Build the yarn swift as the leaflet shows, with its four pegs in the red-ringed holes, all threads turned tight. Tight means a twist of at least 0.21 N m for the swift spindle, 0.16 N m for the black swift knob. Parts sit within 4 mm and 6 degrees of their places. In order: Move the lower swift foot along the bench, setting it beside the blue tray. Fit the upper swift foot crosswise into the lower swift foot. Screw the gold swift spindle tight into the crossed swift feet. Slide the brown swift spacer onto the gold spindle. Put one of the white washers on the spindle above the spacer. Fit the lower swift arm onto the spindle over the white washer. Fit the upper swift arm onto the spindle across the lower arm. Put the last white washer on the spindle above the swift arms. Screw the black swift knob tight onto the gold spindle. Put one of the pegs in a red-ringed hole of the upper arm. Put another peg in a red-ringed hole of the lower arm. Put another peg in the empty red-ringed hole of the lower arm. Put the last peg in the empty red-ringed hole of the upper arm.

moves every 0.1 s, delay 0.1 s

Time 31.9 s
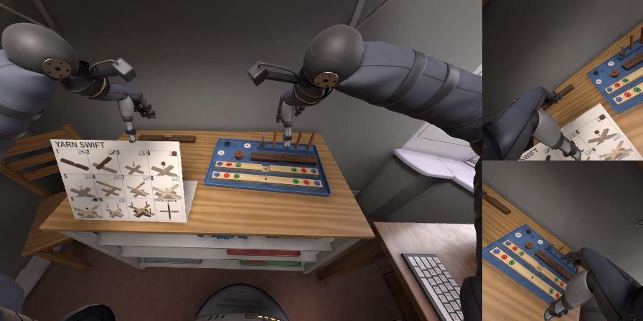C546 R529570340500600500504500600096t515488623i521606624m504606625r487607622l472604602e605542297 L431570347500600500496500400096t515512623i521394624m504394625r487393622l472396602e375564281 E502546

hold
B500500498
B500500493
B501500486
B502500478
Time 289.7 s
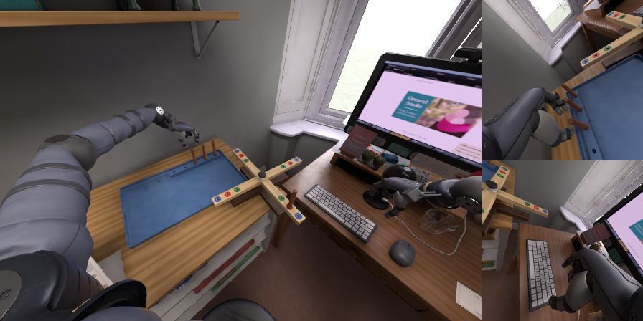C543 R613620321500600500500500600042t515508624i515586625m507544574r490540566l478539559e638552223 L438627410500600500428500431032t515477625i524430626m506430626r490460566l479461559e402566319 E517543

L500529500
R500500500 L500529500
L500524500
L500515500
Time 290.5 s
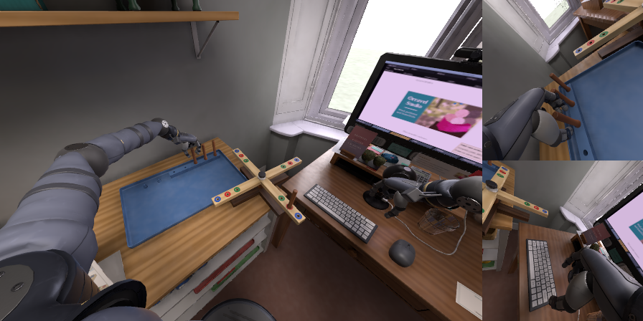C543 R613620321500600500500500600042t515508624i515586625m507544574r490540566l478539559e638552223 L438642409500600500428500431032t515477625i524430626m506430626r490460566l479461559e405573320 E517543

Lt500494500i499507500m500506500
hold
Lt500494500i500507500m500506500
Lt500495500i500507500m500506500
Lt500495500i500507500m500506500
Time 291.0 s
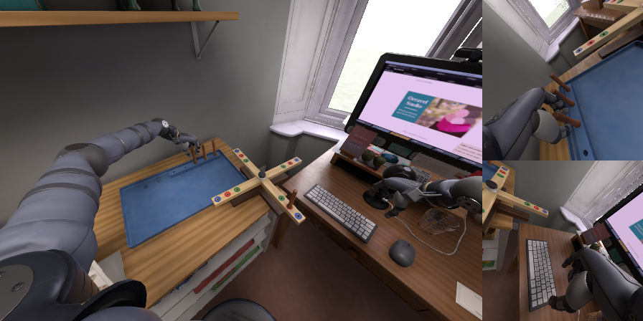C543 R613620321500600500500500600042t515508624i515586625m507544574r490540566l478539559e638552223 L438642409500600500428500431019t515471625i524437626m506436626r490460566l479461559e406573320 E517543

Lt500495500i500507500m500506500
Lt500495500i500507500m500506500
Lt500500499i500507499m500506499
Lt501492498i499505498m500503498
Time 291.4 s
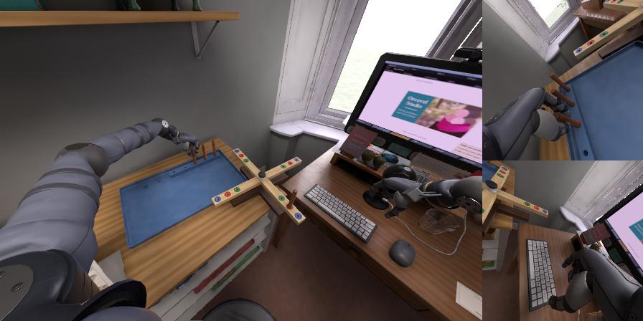C543 R613620321500600500500500600042t515508624i515586625m507544574r490540566l478539559e638552223 L438642409500600500428500431009t515467625i524445627m507442626r490460566l479461559e406573320 E517543

Lt502484495i498506497m499505497r500500497l500500497
Lt503477492i498506496m499506496
Lt502480493i498508497m499508496r500500497
Lt502481493i498510496m500510495r500500497l501500498
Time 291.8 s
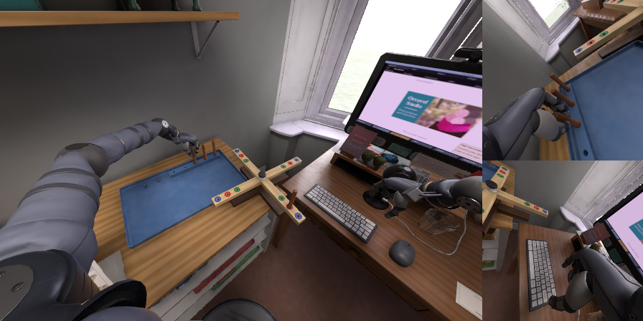C543 R613620321500600500500500600042t515508624i515586625m507544574r490540566l478539559e638552223 L438642409500600500428500431006t515464624i524445626m506443625r490460563l479461557e406573320 E517543

Li497511496r500500497l501499498
L500498500i497510496r500500497l501499498
L500494500r500500497l500500498
L500490500
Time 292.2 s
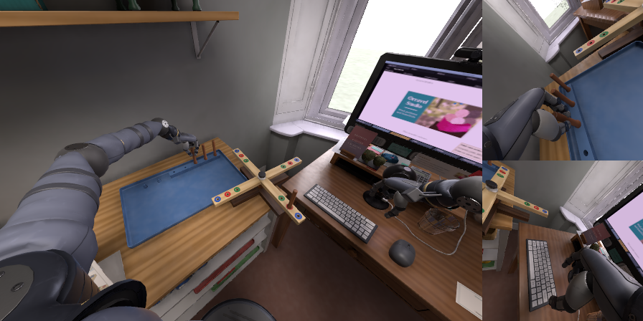C543 R613620321500600500500500600042t515508624i515586625m507544574r490540566l478539559e638552223 L438641409500600500428500431005t515464624i524446626m507443625r490460560l479460555e406573320 E517543

L500487500r500499498l500500498
L500486500
L500487499
L500491500r499499499l500499499
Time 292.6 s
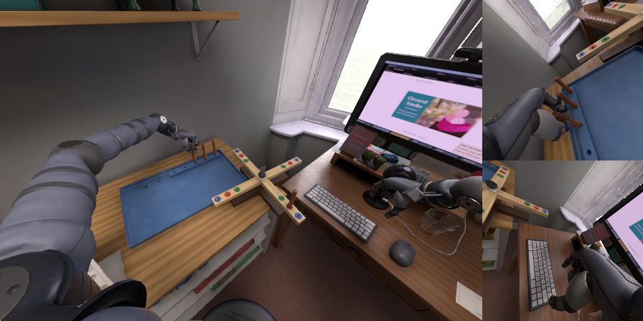C543 R613620321500600500500500600042t515508624i515586625m507544574r490540566l478539559e638552223 L438636410500600500428500431005t515464624i524446626m507443625r491459558l479460552e404571319 E517543

L500496500
hold
Lr500499499l500499499
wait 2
L504490499t501485495i498508497m499508496r500499499
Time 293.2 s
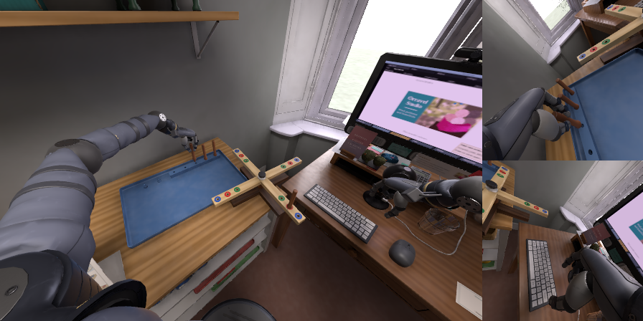C543 R613620321500600500500500600042t515508624i515586625m507544574r490540566l478539559e638552223 L438634410500600500428500431005t515464624i524446626m507443625r490458556l478458551e404570319 E517543

L509480498t501488496i498507498m499507497
L522473497500499500500t500490497i498506498
L534473495t500491497i498505498m500506497e501481501
L544474494500499500500t500492498m500505498
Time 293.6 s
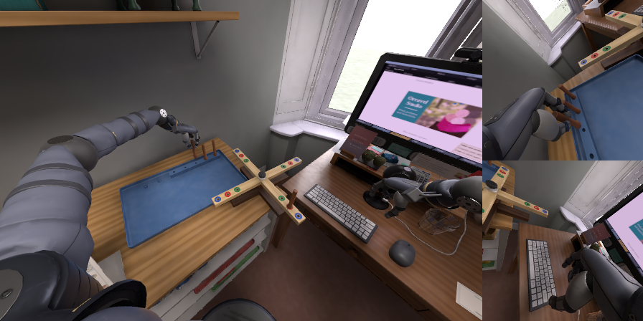C543 R613620321500600500500500600042t515508624i515586625m507544574r490540566l478539559e638552223 L443627409500600500428500430006t515465624i524446626m506443625r490457556l478458551e403566319 E517543

L549477493i499504498
L551481493500499500500t501492498i499504499r500500501l500500501
L551482493501498499500t501492498
L552485493t501493498r500500502l501501501e519487510
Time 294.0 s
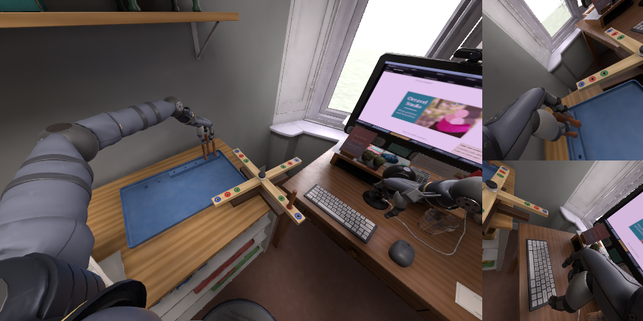C543 R613620321500600500500500600042t515508624i515586625m507544574r490540566l478539559e638552223 L463618406500600500429500429007t515466624i524446626m506443626r490457556l478458551e406560322 E517543

L553487493500499500500m500504498l501501501e524487511
L553488493500498500500e527489512
L553490492t500493498e529488511
L553491492500499500500
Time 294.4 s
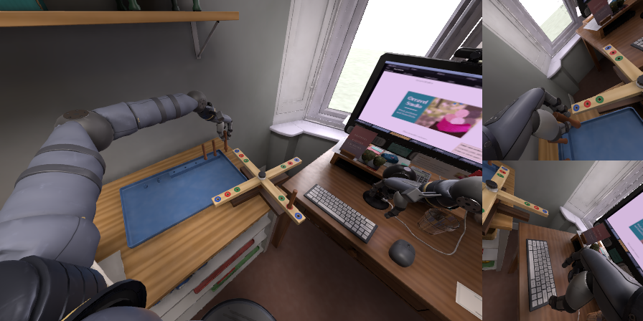C543 R613620321500600500500500600042t515508624i515586625m507544574r490540566l478539559e638552223 L485611403500600501431501428007t515466625i524446626m506442625r490457558l479459552e416555326 E517543

L553492492500499500500r500501501l500500501
L553494493501498499500
L554496493
L554497493500499500500e543496506
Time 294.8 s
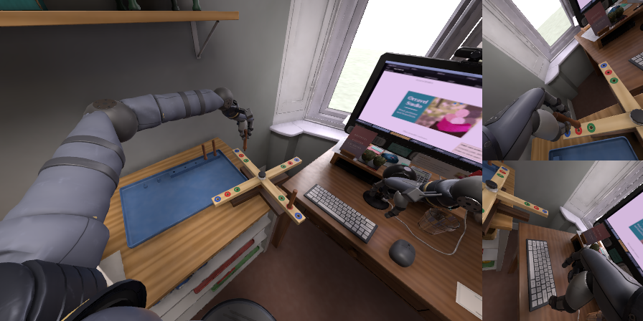C543 R613620321500600500500500600042t515508624i515586625m507544574r490540566l478539559e638552223 L508608400501600501433501426007t515466625i524446626m506442625r490458558l478459553e431551330 E517543

L554499492500498500500e546495504
L554501492e548498502
L554503492501499500500
L553506493501499500500
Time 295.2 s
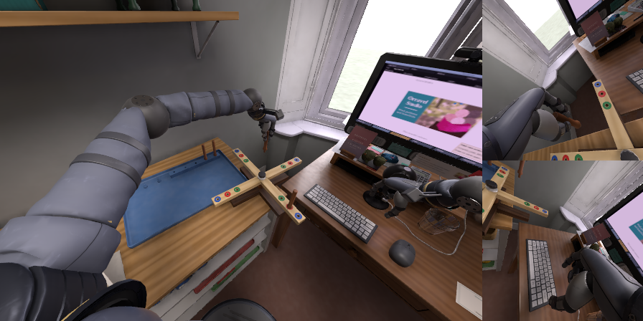C543 R613620321500600500500500600042t515508624i515586625m507544574r490540566l478539559e637552223 L532608397501600501434501425007t515466625i524446626m506442625r490458559l478459553e450550332 E517543

L551510493501498500500
L547515493
L540518494
L525519496
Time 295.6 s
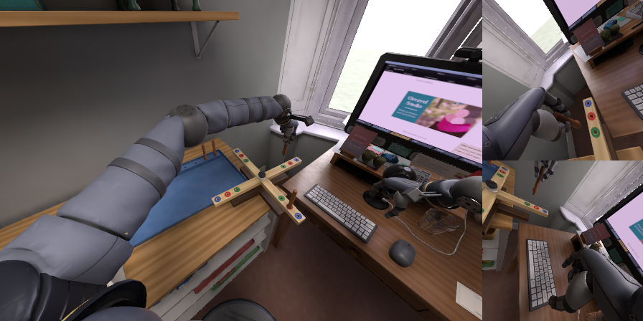C543 R613620321500600500500500600042t515508624i515586625m507544574r490540566l478539559e637552223 L554612393500600501436501423007t515466625i524446626m506442625r490458559l478459553e472555329 E517543

L512517499
L503510500500499499500
L500503500
hold
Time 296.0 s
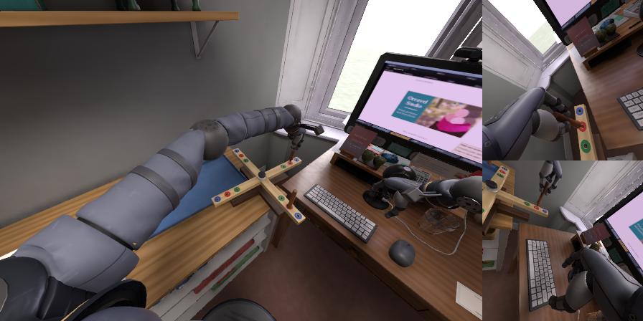C543 R613620321500600500500500600042t515508624i515586625m507544574r490540566l478539559e637552223 L561619392501600501436501423007t515466625i524446626m506442625r490458559l478459553e481561326 E517543

L500500500
hold
hold
hold
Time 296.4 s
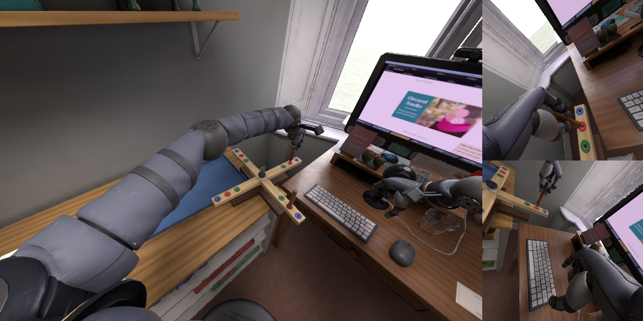C543 R613620321500600500500500600042t515508624i515586625m507544574r490540566l478539559e637552223 L561619393501600501436502423007t515466625i524446626m506442625r490458559l478459553e481561326 E517543

L500501500499500500500
L500502500498500500500e503508498
L500504500498500499500
L500505500498500499500
L499507500
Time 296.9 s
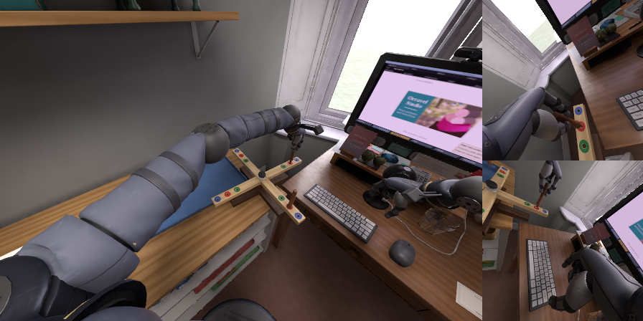C543 R613620321500600500500500600042t515508624i515586625m507544574r490540566l478539559e637552223 L561620392501600499436500423007t515466625i524446626m506442625r490458559l478459553e482563326 E517543

L500508500
L500509500
L500509500
L500507500
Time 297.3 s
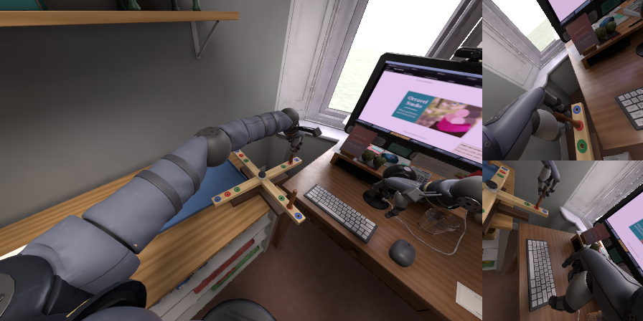C543 R613620321500600500500500600042t515508624i515586625m507544574r490540566l478539559e637552223 L561623393502600498436500423007t515466625i524446626m506442625r490458559l478459553e483566325 E517543

L500505500
hold
hold
hold
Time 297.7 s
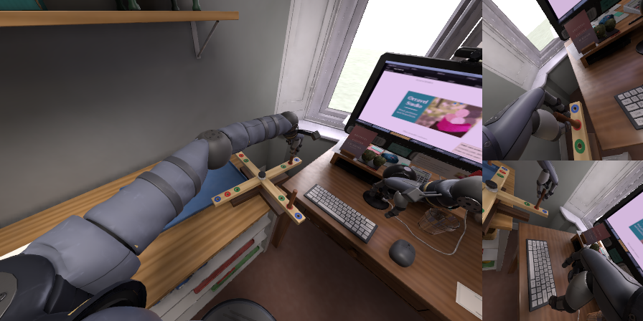C543 R613620321500600500500500600042t515508624i515586625m507544574r490540566l478539559e637552223 L561626392502600498436500423007t515466625i524446626m506442625r490458559l478459553e483567325 E517543

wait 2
Lt501497499i499502499m500502499
Lt501500500i500501500m500501500
Lt500501500i500498500m500498500
Lt500502500i500497500m500497500
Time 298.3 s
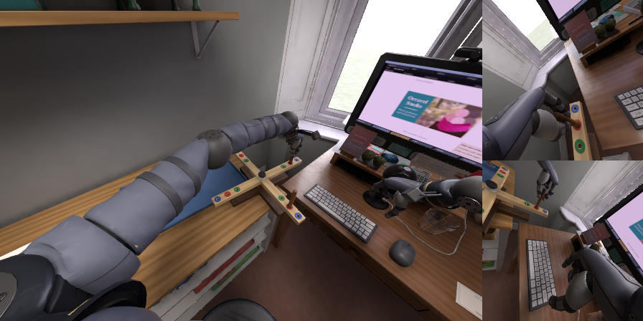C543 R613620321500600500500500600042t515508624i515586625m507544574r490540566l478539559e637552223 L561626392502600498436500423008t515467625i524445626m506442626r490458559l478459553e483567325 E517543

Lt500504500i500496500m500496500
Lt500507500i500488500m500492500r500500502l500500501
Lt500509500i500487500m500490500r500500503l500501504
Lt500506500m500493500r500500504
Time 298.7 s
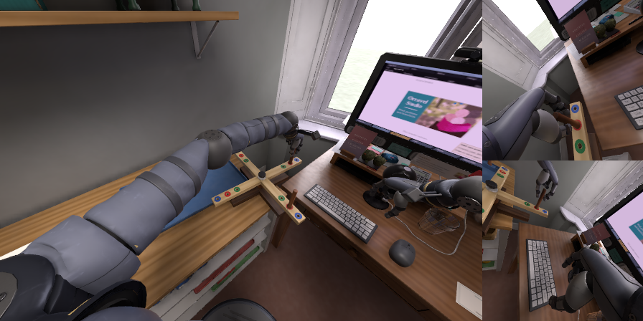C543 R613620321500600500500500600042t515508624i515586625m507544574r490540566l478539559e637552223 L561626392502600498437500423021t515472625i524437626m506435626r490458560l478459554e483567325 E517543

hold
Lr500500502l500500502
Lr500500502
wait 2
Lr500501501l501501501
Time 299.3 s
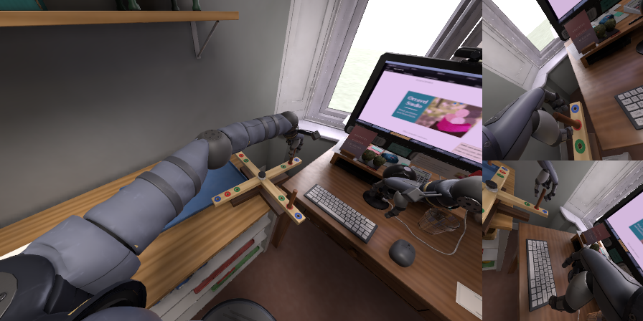C543 R613620321500600500500500600042t515508624i515586625m507544574r490540566l478539559e637552223 L561626392502600498437500423032t515477625i524430626m506430626r490459565l478461559e483567325 E517543

hold
Lr500501501
hold
L500494500
L500485500
L499473500
L498465500
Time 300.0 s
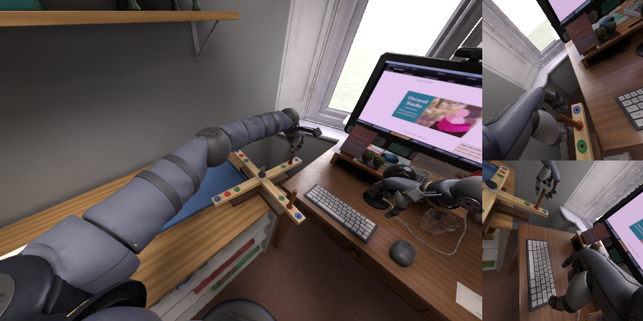C543 R613620321500600500500500600042t515508624i515586625m507544574r490540566l478539559e637552223 L561621392502600498437500423032t515477625i524430626m506430626r490460566l479461559e483565325 E517543

L488465502
L471473506500499500500
L455484511500497500500
L448493512499497500500
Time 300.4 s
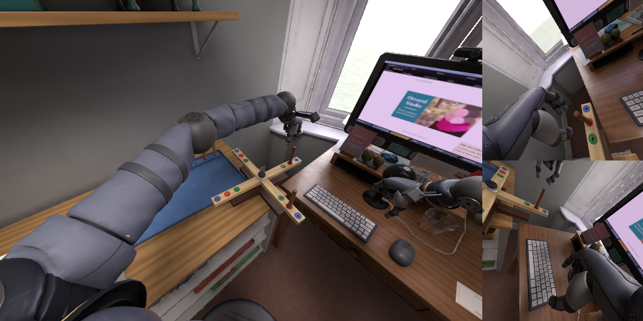C543 R613620321500600500500500600042t515508624i515586625m507544574r490540566l478539559e637552223 L553608395502600499438500422032t515477625i524430626m506430626r490460566l479461559e474558329 E517543

L446500512499497500500e451493508
L447502511500497500500
L448503511500497501500
L448504511500497501500
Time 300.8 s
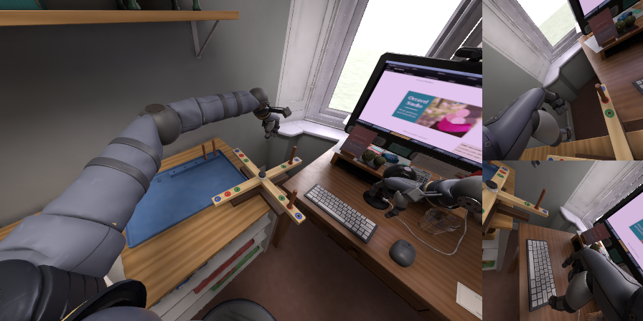C543 R613620321500600500500500600042t515508624i515586625m507544574r490540566l478539559e637552223 L530608399502600499441500419032t515477625i524430626m506430626r490460566l479461559e453555332 E517543

L447505512500497500500
L447506512500497500500e462503496
L447507512500496501500e467500495
L448507512500496501500
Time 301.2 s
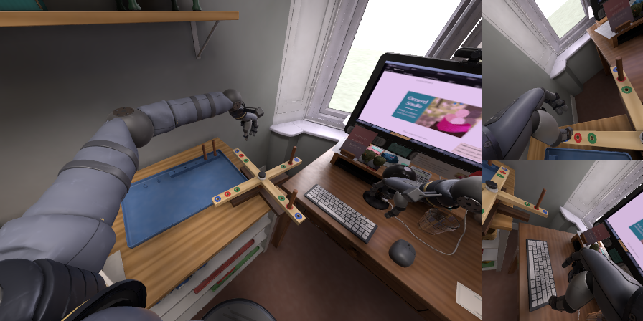C543 R613620321500600500500500600042t515508624i515586625m507544574r490540566l478539559e638552223 L508611405501600499445500416032t515477625i524430626m506430626r490460566l479461559e436557332 E517543

L449506512500497500500
L448507512500497500500
L447508512500497500500
L447509512500497501500e477504491
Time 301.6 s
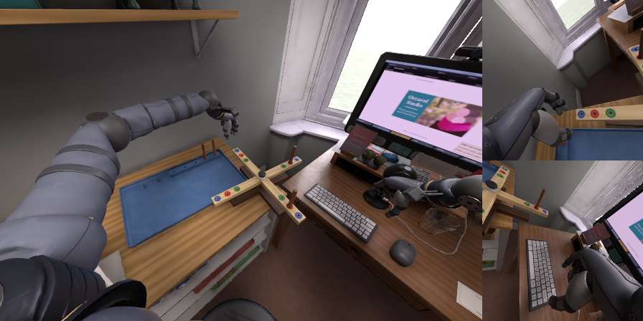C543 R613619321500600500500500600042t515508624i515586625m507544574r490540566l478539559e637552223 L485613410501600499450500414032t515477625i524430626m506430626r490460566l479461559e422558329 E517543

L448510511500497501500e479503492
L449510511501497500500e481506492
L452514511500497500500e486509493
L457517510500497500500
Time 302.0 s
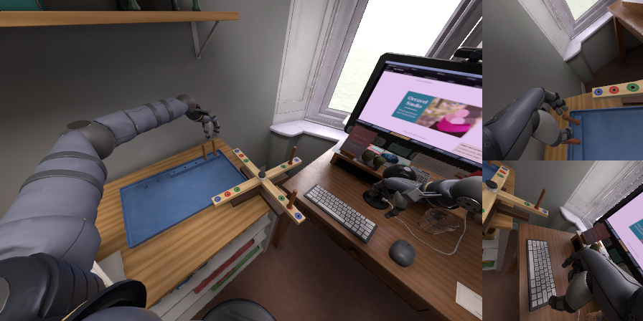C543 R613620321500600500500500600042t515508624i515586625m507544574r490540566l478539559e637552223 L463618415501600500454500411032t515477625i524430626m506430626r490460566l479461559e413561325 E517543

L468519508
L481518504501499501500
L492513502
L497506500
